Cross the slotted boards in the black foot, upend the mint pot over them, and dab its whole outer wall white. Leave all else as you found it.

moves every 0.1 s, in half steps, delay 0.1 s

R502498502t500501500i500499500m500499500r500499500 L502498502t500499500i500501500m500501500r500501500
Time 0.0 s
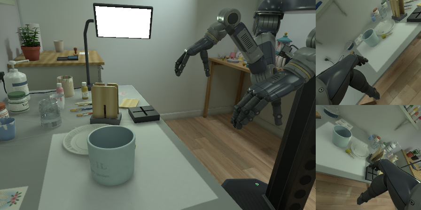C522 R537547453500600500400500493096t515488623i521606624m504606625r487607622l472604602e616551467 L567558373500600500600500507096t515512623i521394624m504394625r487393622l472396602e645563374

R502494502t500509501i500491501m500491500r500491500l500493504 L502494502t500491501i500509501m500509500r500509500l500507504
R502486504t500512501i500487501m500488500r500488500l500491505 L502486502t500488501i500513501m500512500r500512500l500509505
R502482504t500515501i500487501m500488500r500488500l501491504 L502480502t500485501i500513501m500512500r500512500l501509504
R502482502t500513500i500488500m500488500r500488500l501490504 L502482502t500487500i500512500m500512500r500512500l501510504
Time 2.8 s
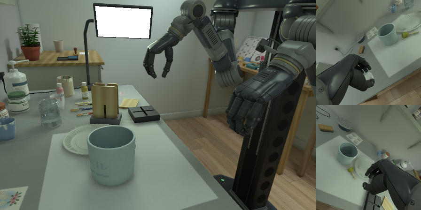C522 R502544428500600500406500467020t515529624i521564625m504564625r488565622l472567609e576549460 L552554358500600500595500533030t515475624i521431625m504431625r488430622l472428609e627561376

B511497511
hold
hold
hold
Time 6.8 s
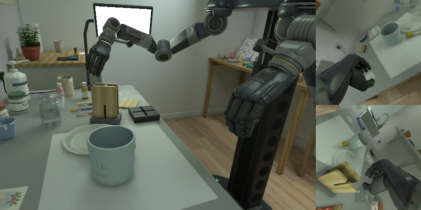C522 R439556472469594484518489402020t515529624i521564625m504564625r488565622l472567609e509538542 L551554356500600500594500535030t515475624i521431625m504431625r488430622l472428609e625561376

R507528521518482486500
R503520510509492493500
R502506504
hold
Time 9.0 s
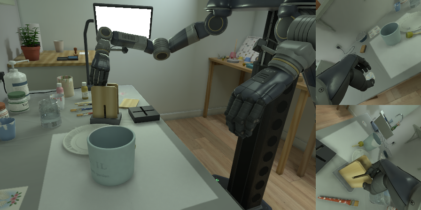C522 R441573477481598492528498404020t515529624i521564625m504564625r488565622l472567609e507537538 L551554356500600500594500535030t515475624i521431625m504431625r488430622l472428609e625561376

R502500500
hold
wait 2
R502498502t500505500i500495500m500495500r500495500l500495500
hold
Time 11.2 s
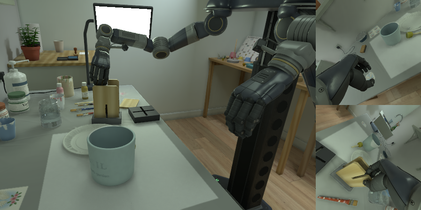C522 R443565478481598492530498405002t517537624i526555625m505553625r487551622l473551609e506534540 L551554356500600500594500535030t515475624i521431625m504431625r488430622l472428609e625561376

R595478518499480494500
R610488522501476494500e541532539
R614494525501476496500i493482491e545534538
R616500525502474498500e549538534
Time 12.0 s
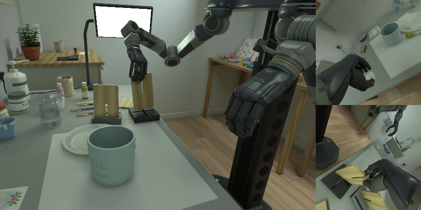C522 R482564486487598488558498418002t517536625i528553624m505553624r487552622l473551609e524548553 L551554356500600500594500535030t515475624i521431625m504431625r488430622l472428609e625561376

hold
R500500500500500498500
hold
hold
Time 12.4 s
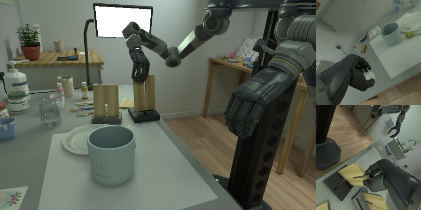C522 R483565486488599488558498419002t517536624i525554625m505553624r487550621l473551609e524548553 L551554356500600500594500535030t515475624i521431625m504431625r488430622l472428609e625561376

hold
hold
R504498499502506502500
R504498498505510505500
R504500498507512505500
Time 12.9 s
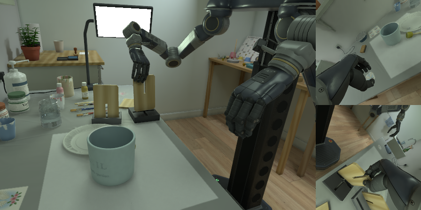C522 R483565486486598491555500416002t517536624i525554625m505553624r487550621l473551609e525548553 L551554356500600500594500535030t515475624i521431625m504431625r488430622l472428609e625561376

R504500498507512505500t501533484i495480490r502493497
R504500498507512505500
R502500498507510505500i497481491
Ri501483493r501498499
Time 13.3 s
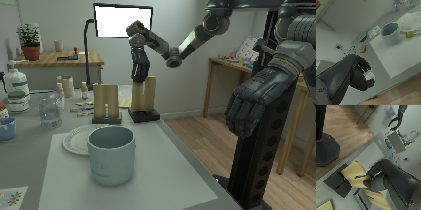C522 R483565485482598496548506413001t516537624i518556625m505552624r488546620l473551609e525549553 L551554356500600500594500535030t515475624i521431625m504431625r488430622l472428609e625561376

R502498500
hold
Rt501531485i500480491r500498499
hold
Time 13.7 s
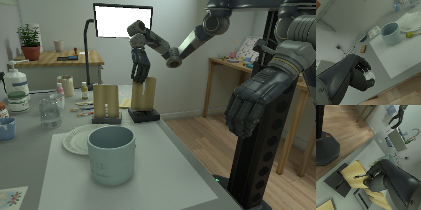C522 R483565485481598498547507412002t517538624i520557626m505553624r488548621l473551609e525549553 L551554356500600500594500535030t515475624i521431625m504431625r488430622l472428609e625561376

hold
hold
R502500502500494498500
R502500504499486494500
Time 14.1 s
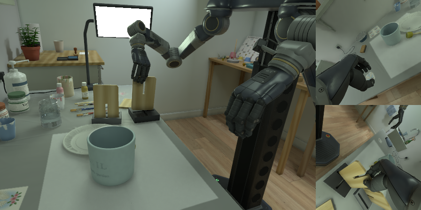C522 R483565485482598497549507413002t517538624i521556626m505553625r488549621l473551609e525549553 L551554356500600500594500535030t515475624i521431625m504431625r488430622l472428609e625561376

R501498504499484492500
R500498502497484494500
R501500504497482494500t500530485i499480491r501496498e486482502
R502500504499484494500
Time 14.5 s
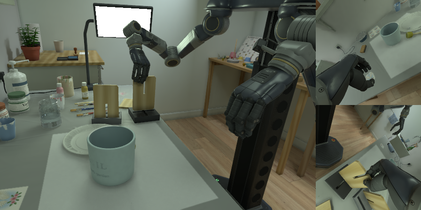C522 R483565485487599494560503420001t517538624i518557626m505553624r488548621l473551609e522546553 L551554356500600500594500535030t515475624i521431625m504431625r488430622l472428609e625561376

R502498502
Rt500530485i504482492r500499500e494494503
hold
Rt499530485i502480491
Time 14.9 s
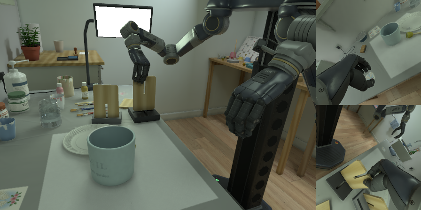C522 R483565485489599494563502422002t517538624i521557626m505554625r488550622l473551609e521544553 L551554356500600500594500535030t515475624i521431625m504431625r488430622l472428609e625561376

Ri498479491r501495497
hold
R502500502500498500500
hold
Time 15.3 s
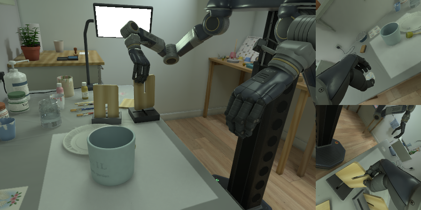C522 R483565486489599493563502422002t517537624i524555626m505554625r488551622l473551609e521544553 L551554356500600500594500535030t515475624i521431625m504431625r488430622l472428609e625561376

R502498500
hold
R500498502498502500500
R500498502496508502500
R500498502494514503500
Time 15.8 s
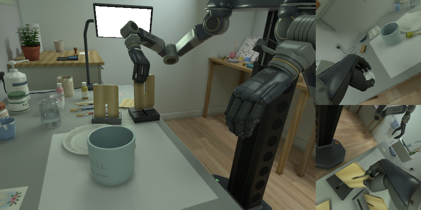C522 R483565485489599493563501422002t517537624i524555626m505554625r488551622l473551609e521545553 L551554356500600500594500535030t515475624i521431625m504431625r488430622l472428609e625561376

R502498500492516503500
R502498500492516503500
R502498500492516503500
R502498502494514503500
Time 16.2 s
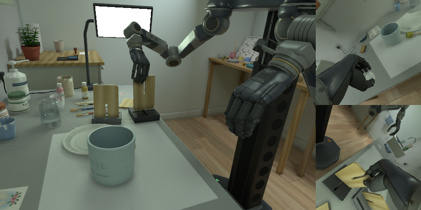C522 R483565485486598489554499416002t517537624i524555626m505554625r488551622l473551609e525548554 L551554356500600500594500535030t515475624i521431625m504431625r488430622l472428609e625561376

R502498502496508501500
Rt499531485i496480490
hold
Ri498481491
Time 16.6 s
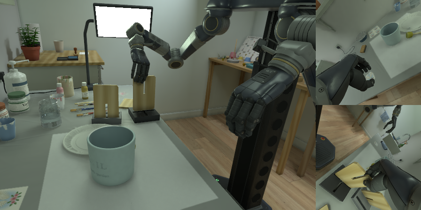C522 R483565485484598487548496412002t516538624i520555626m505553625r488550622l473551609e528550555 L551554356500600500594500535030t515475624i521431625m504431625r488430622l472428609e625561376

Ri502482492r500496498
hold
hold
R502498500502496500500i493479489m500494497r501493496
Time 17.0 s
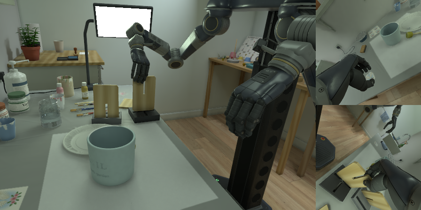C522 R483565485484598487548496412002t516536624i528553625m505553625r487552622l473551609e528550555 L551554356500600500594500535030t515475624i521431625m504431625r488430622l472428609e625561376

R502500500504490498500
R502500502506486497500
R502500502506488497500i497482492
R502500502506488497500
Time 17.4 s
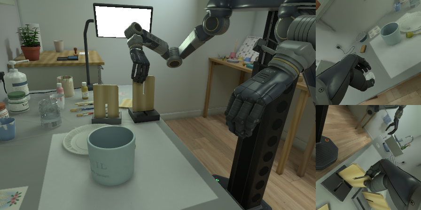C522 R483565485487599489554498416002t514536624i522554625m505553624r487550621l473551609e524548554 L551554356500600500594500535030t515475624i521431625m504431625r488430622l472428609e625561376

R504498501504490498500t502532485i497481491r502495498
R504498499502494500500i494480490m500495498r502494497
Ri496481490r501494497
Ri501484493r500497498
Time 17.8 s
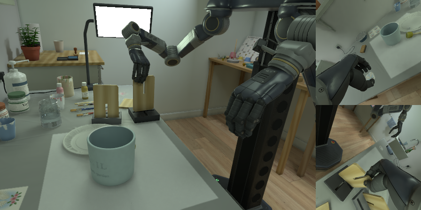C522 R483565485488599491559500419002t514537624i519555625m505553625r489550621l473551609e523546553 L551554356500600500594500535030t515475624i521431625m504431625r488430622l472428609e625561376

hold
Rt504532485i499482491m500494497
Ri496481490
hold
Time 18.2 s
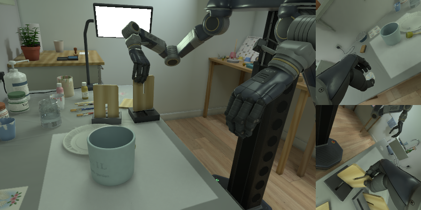C522 R483565485488599491559500419002t514537624i520555625m505554625r488551621l473551609e523546553 L551554356500600500594500535030t515475624i521431625m504431625r488430622l472428609e625561376

Ri499482492
Ri496481491
Ri494480490
R502500502500502500500
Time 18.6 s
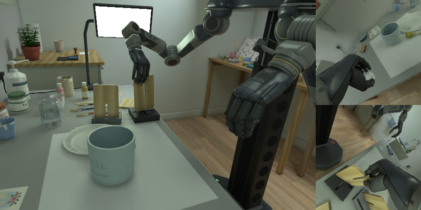C522 R483565485488599491559500419002t515536624i525553625m505554625r488553621l473551609e523546553 L551554356500600500594500535030t515475624i521431625m504431625r488430622l472428609e625561376

R502500502502520500500t504532485i498482491e513504508
R504502499502536502500
R504504499502528504500
R502504500
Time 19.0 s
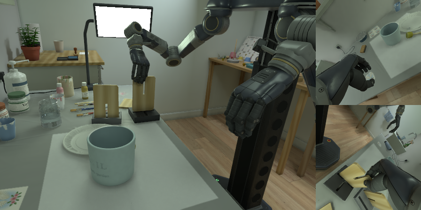C522 R484566485486599494545501411002t515538624i519556625m504553625r488550620l473551609e527549555 L551554356500600500594500535030t515475624i521431625m504431625r488430622l472428609e625561376

R500504500500502500500
R500508500
R502510502
R502512502i500482492r500498499
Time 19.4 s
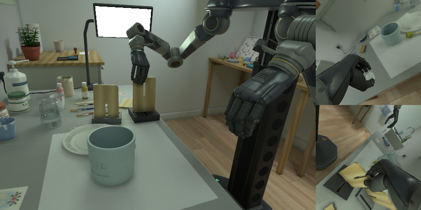C522 R483567485486599495543501410002t515538624i519556625m504553625r488550620l473551609e527549555 L551554356500600500594500535030t515475624i521431625m504431625r488430622l472428609e625560376

R500500502500500500500
R500498502
Rt505531485i504484493
hold
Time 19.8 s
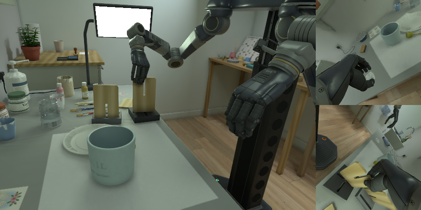C522 R483567485486599495543501410002t514538624i516556625m504554625r488551620l473551609e527549555 L551554356500600500594500535030t515475624i521431625m504431625r488430622l472428609e625561376

Rt504530485i502481492m500493496
Ri498479490
hold
R502496502t501530485i496478489r501497499
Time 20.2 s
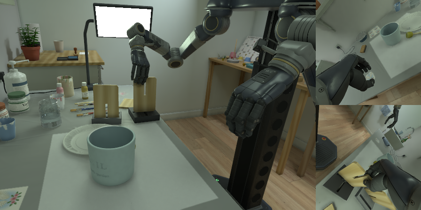C522 R483567485486599495543501410002t517538624i524556625m504554625r488551621l473551609e527549555 L551554356500600500594500535030t515475624i521431625m504431625r488430622l472428609e625561376

R502490502
R502490502
R502494500i500480491m501493497
hold
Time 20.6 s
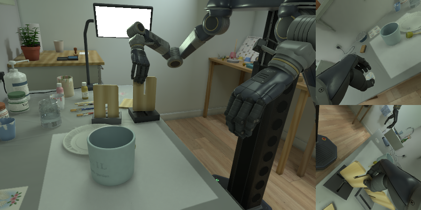C522 R483565486486599495543502410001t517539624i519556625m504553624r488550620l473551609e527549555 L551554356500600500594500535030t515475624i521431625m504431625r488430622l472428609e625561376

hold
R502498502
Rt500529486i500479491r500499500
hold
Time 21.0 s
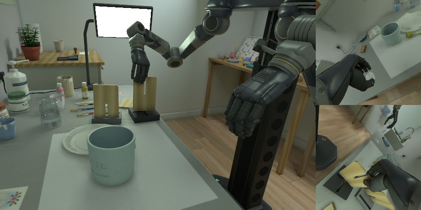C522 R484565485486599495543502410001t517539624i520557625m504554625r488550621l473551609e527549555 L551554356500600500594500535030t515475624i521431625m504431625r488430622l472428609e625561376

hold
R500498502502494500500
R500498502502488500500
R500500502500486498500
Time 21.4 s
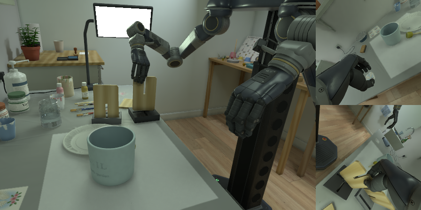C522 R483565486486599495544502410001t516539624i518557626m504554625r488551621l473551609e526548555 L551554356500600500594500535030t515475624i521431625m504431625r488430622l472428609e625561376

R500500500500486498500
R500498502500486500500
R500498502500486500500
hold
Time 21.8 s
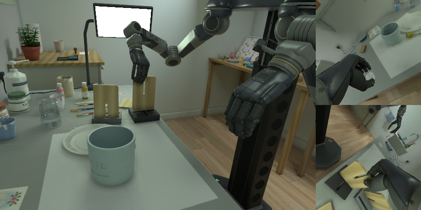C522 R483565486487599494555502416001t516539624i518557626m504554625r488551621l473551609e523546554 L551554356500600500594500535030t515475624i521431625m504431625r488430622l472428609e625561376

hold
R502498502
Rt500528486m500492496
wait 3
R502500502500498500500
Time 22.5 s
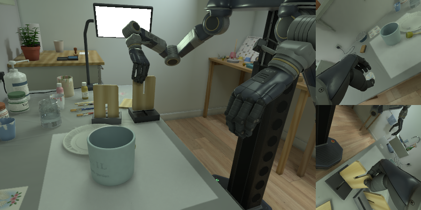C522 R483565486488599494557502418001t515539624i518557626m503554625r488551621l473551609e523546554 L551554356500600500594500535030t515475624i521431625m504431625r488430622l472428609e625561376

R502502502498494498500
R502504502498494496500
R502504502498496498500
R502504502t499528487i502478490
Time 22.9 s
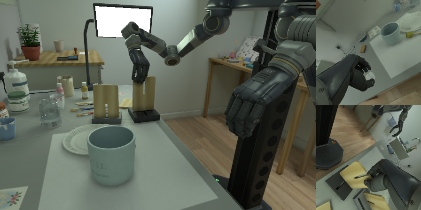C522 R483566486489599492559500419001t515539624i518557626m503554625r488551621l473551609e523546553 L551554356500600500594500535030t515475624i521431625m504431625r488430622l472428609e625561376

R502506502
R502508502
R502510502
R500498502
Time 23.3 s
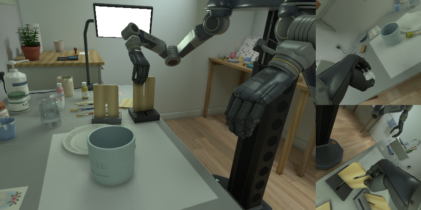C522 R483567486489599491560500420002t515538624i521556626m503554625r488552621l473551609e523547553 L551554356500600500594500535030t515475624i521431625m504431625r488430622l472428609e625560376

R500498502
hold
hold
hold
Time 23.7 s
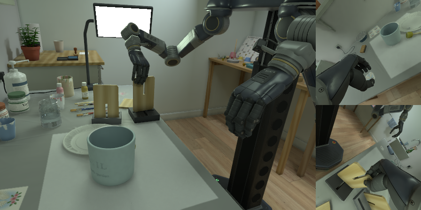C522 R483567486489599492560500420002t515538624i521556626m503554625r488552622l473551609e523547553 L551554356500600500594500535030t515475624i521431625m504431625r488430622l472428609e625561376

hold
R502494500
R502488500e493486509
Re493484509
R502494502
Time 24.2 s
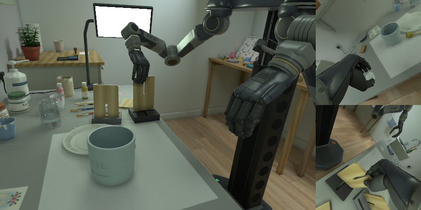C522 R483566486489599492560500420002t515538624i521556626m503554625r488552622l473551609e522545554 L551554356500600500594500535030t515475624i521431625m504431625r488430622l472428609e625561376

hold
hold
hold
hold
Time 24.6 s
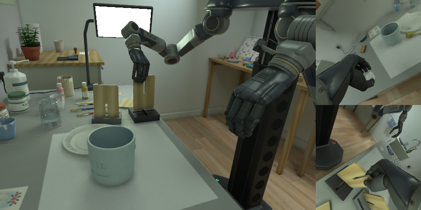C522 R483565486489599492560500420002t515538624i521556626m503554625r488552622l473551609e522545554 L551554356500600500594500535030t515475624i521431625m504431625r488430622l472428609e625560376

hold
R502500502498508500500
R502500502496516501500
R502498500496516502500
R502498500498516502500
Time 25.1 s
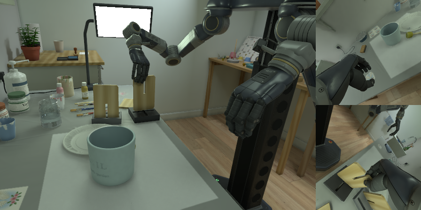C522 R483565486488599491554498416002t515538624i521556626m503554625r488552622l473551609e524546555 L551554356500600500594500535030t515475624i521431625m504431625r488430622l472428609e625560376

R502500500498510500500
hold
hold
R502498502
hold
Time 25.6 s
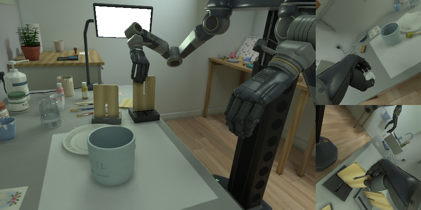C522 R483565486487599490549498413002t515538624i521556626m503554625r488552622l473551609e526548555 L551554356500600500594500535030t515475624i521431625m504431625r488430622l472428609e625560376

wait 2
R502500500
R502502502500500502500
R504506501
R502508502
R502510500t500529486m502491495r500497499
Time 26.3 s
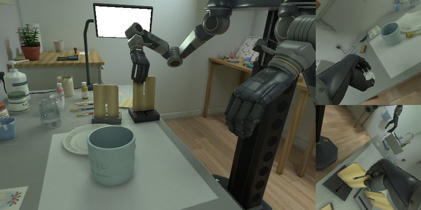C522 R483566486487599491549498413002t515538624i521556626m503554625r488552622l473551609e527548555 L551554356500600500594500535030t515475624i521431625m504431625r488430622l472428609e625560376

R502510500
R502510500
R502510502
R502510502m500492496
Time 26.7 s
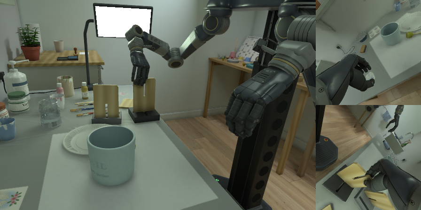C522 R483569486487599491549498413002t515538624i521556625m505554625r488552622l473551609e528550555 L551554356500600500594500535030t515475624i521431625m504431625r488430622l472428609e625560376

R502510502
R502510500
R502510500
R502510502
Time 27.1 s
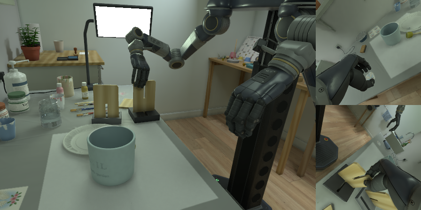C522 R483571486487599491549498413002t515538624i521556625m505554625r488552622l473551609e529551554 L551554356500600500594500535030t515475624i521431625m504431625r488430622l472428609e625560376

R500508502
R500506502
hold
hold
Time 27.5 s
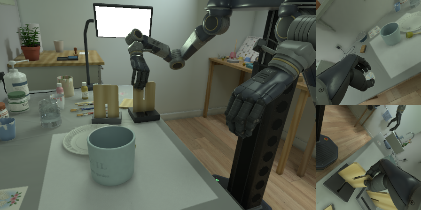C522 R483573486487599490549498413002t515538624i521556625m505554625r488552622l473551609e530551554 L551554356500600500594500535030t515475624i521431625m504431625r488430622l472428609e625560376

R500500502
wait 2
R502500500
R502498502
hold
Rt501529487r500496498
hold
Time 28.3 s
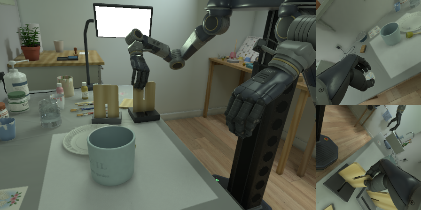C522 R483573486487599491549498413002t515538624i521556625m505554625r487552622l473551609e529551554 L551554356500600500594500535030t515475624i521431625m504431625r488430622l472428609e625560376

Rt501527488i499481491
R502500500t500514495i499491496m500496498r501498500
Rt500499500i501500500m500501500r500501500
Rt500499500i502502500m500502500r500502500l500502500
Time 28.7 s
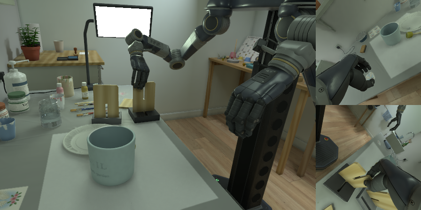C522 R483573486487599491549498413003t515537624i519556625m505554625r487552622l473551609e529551554 L551554356500600500594500535030t515475624i521431625m504431625r488430622l472428609e625560376

Rt500498500i501503500m500503500r500504500l500504500
Rt500497500i501503500m500504500r500504500l500505500
Rt500493500i501507500m500507500r500511500l500511500
Rt500494500i501505500m500506500r500508500l500507500
